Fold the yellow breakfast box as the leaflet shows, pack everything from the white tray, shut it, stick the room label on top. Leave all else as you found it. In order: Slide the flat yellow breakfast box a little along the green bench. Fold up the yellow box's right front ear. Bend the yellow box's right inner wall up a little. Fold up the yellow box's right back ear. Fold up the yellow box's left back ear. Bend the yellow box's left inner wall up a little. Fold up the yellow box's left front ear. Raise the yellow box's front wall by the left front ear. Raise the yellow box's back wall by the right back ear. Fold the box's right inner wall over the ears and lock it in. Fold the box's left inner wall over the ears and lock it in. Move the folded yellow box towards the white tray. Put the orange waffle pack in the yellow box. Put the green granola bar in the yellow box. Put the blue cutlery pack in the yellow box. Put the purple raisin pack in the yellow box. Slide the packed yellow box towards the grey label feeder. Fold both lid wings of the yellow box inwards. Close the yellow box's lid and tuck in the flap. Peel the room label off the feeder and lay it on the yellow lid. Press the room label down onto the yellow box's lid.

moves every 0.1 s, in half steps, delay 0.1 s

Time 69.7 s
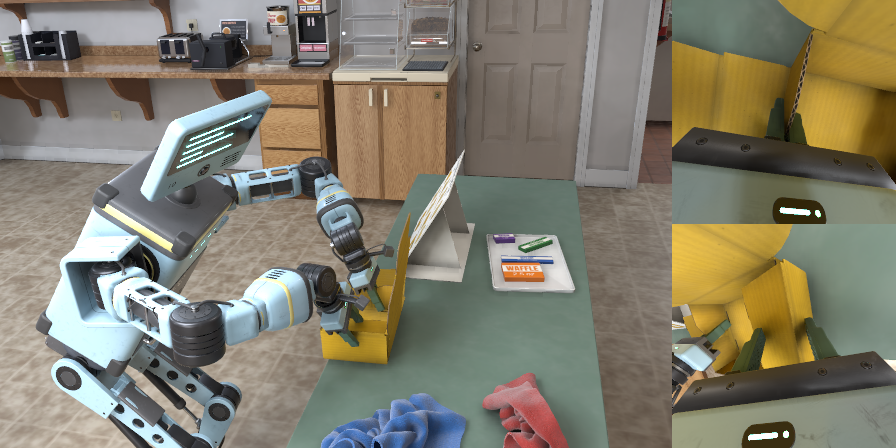C523 R502718594540586532481542411055e431665519 L519732644539591489475499403003e478665723

R515564481453506505505
R520576475451508505500
R524592461450510502500 L497522498
R508506498499500502510 L508506498501500503500
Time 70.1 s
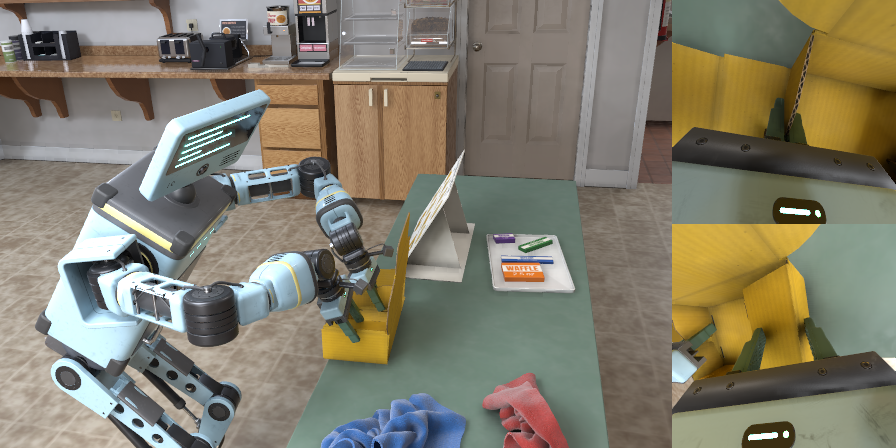C523 R503718596541589517482526405053e436661525 L520733644540591488475499403003e478666723

L508506498501502503500
R508508498496502499496
R502504497494502498496
R501498496496502499496
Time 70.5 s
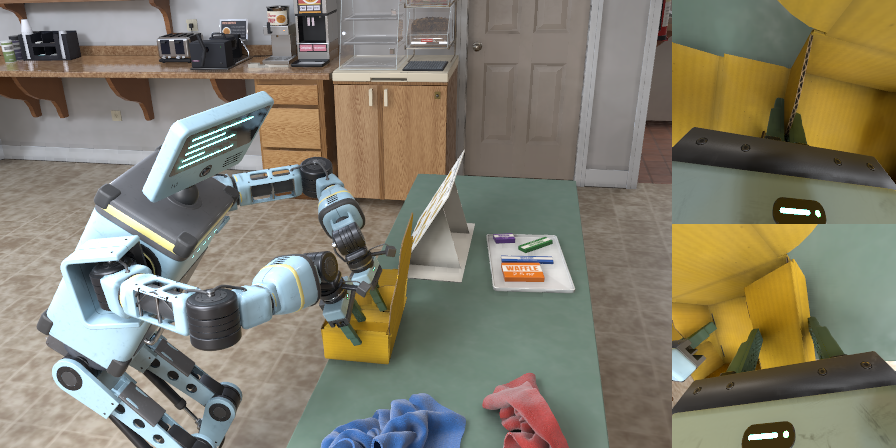C523 R504719596541590518482527405060e436662525 L521732644539591489474499403003e478665723

hold
hold
R502502501500500500500 L498516499500500500492
R500504500500500500497 L498522499
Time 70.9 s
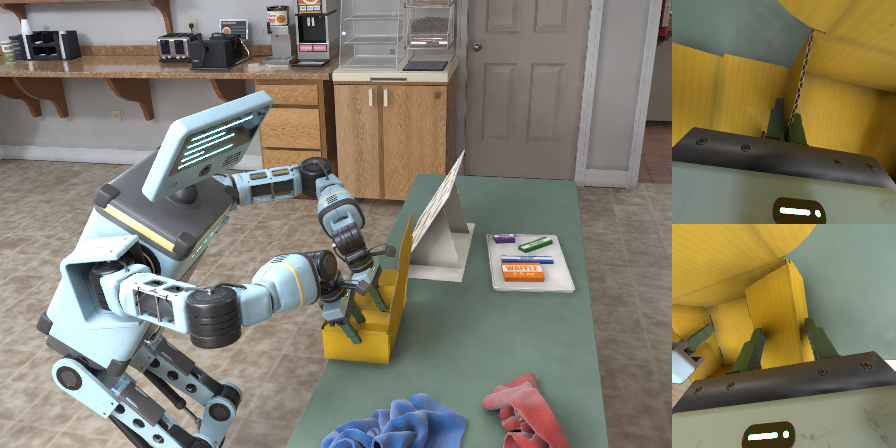C523 R504719595541590516482525405056e436661525 L521732644539591489474499403002e478665723

R499514497500504500500
R501526496501510503494
R505532493494508501500
R507532493488504499493 L498522499
